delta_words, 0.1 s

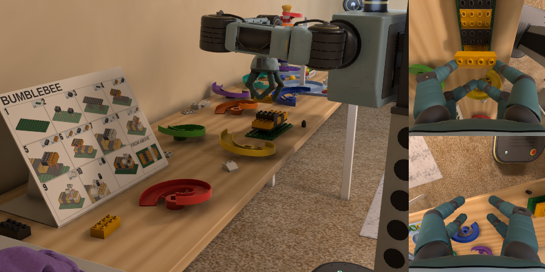R 516 303 1825, -2 100 0, -66 -1 -75, 40, tips 18 -28 131, 19 28 131, -19 27 131, -19 -27 131. L 183 355 1553, -6 99 -10, 87 0 -50, 56, tips 19 34 130, 19 -38 131, -19 -5 124, -19 5 124. Base. Camera 492, 0 30 95, 100 0 0

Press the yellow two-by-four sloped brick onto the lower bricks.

R right 0 close 1i500501500m500500500r500500500 L left 2 down 11 near 3 tipaway 0 close 15t500461484i500558470m500523484r500477484 B500500500
